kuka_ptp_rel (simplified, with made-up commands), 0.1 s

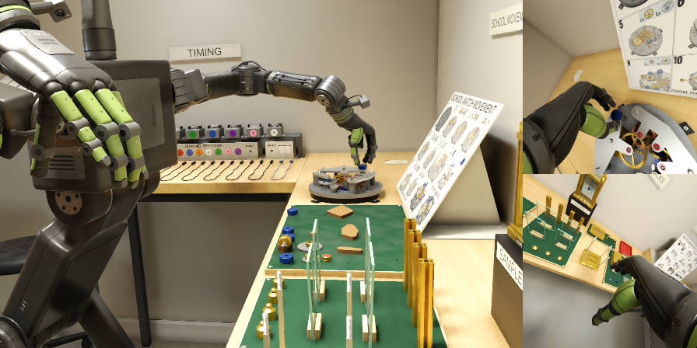R joints -16 79 58 115 86 -97 16, 349 -457 255, 0 0 -100, 100 0 0, 96, tips 15 -12 123, 21 106 124, 4 106 125, -13 107 122, -28 104 102. L joints 107 80 -113 103 54 -78 87, 458 514 77, 1 -1 -100, -54 -84 0, 26, tips 15 -26 124, 23 -68 126, 6 -67 125, -10 -41 64, -22 -40 58. Torso joints 428. Base. Camera 683 -835 344, -36 91 -21, 93 35 -5

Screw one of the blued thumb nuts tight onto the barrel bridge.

R: PTP_REL {A1 0.02, A2 -0.02, A3 0.04, A4 0.05, A5 0.01, A6 -0.06, A7 0.02}
L: PTP_REL {A1 -0.83, A2 -1.08, A3 0.06, A4 -0.75, A5 0.23, A6 -1.48, A7 3.20}
L: GRIP(25.5)
L: SET_ring({ring_x 0.0, ring_y -0.3, ring_z 1.0})
